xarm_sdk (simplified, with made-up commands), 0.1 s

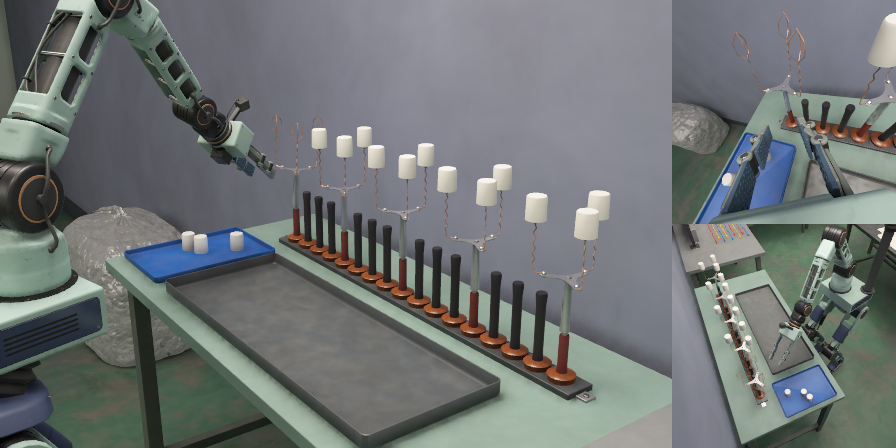R 692 192 228, 75 20 -63, 26 -97 0, 46. Base. Camera -505 -1156 696, 70 64 -32, 67 -74 -2
arm.set_servo_cartesian([692.4, 192.4, 228.4, -180.0, -51.0, 15.0])
arm.set_gripper_position(281)
base.move(0.0, 0.0, 0.0)

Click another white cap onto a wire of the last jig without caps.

arm.set_servo_cartesian([694.6, 232.6, 198.4, -179.7, -52.1, 17.7])
